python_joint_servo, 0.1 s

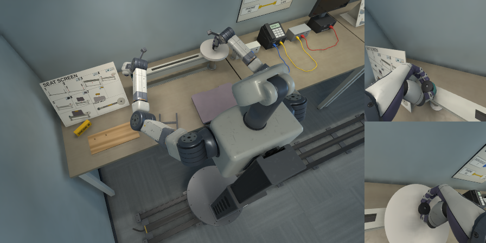R joints 60 23 -38 56 23 -68 52, 784 -291 970, 13 15 -98, 85 -52 4, 27, tips 8 26 123, 24 65 125, 7 70 125, -10 43 56, -22 42 51. L joints 57 23 -39 61 14 -70 75, 785 289 968, 28 -19 -94, -67 -74 -5, 28, tips 19 -24 124, 23 -67 125, 6 -66 124, -10 -43 56, -22 -42 51. Torso joints 750. Base. Camera -175 377 1962, 45 -20 -87, -40 -92 1
right.servo_j([1.042, 0.405, -0.669, 0.983, 0.396, -1.178, 0.911])
right.gripper.move(0.027)
right.move_thumb(0.008, 0.026, 0.123)
right.move_index(0.024, 0.065, 0.125)
right.move_middle(0.007, 0.070, 0.125)
right.move_ring(-0.010, 0.043, 0.056)
right.move_little(-0.022, 0.042, 0.051)
left.servo_j([0.994, 0.400, -0.679, 1.059, 0.252, -1.219, 1.307])
left.gripper.move(0.028)
left.move_thumb(0.019, -0.024, 0.124)
left.move_index(0.023, -0.067, 0.125)
left.move_middle(0.006, -0.066, 0.124)
left.move_ring(-0.010, -0.043, 0.056)
left.move_little(-0.022, -0.042, 0.051)
torso.move(0.750)
base.move(0.000, 0.000, 0.000)

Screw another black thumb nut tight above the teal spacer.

right.servo_j([1.044, 0.389, -0.672, 0.978, 0.336, -1.217, 1.005])
right.gripper.move(0.012)
right.move_thumb(0.020, 0.054, 0.114)
right.move_index(0.022, 0.054, 0.121)
right.move_middle(0.006, 0.054, 0.119)
right.move_little(-0.021, 0.042, 0.051)
left.servo_j([0.986, 0.424, -0.668, 1.067, 0.318, -1.164, 1.213])
left.gripper.move(0.013)
left.move_thumb(0.015, -0.054, 0.114)
left.move_index(0.022, -0.055, 0.121)
left.move_middle(0.006, -0.056, 0.121)
left.move_ring(-0.011, -0.042, 0.057)
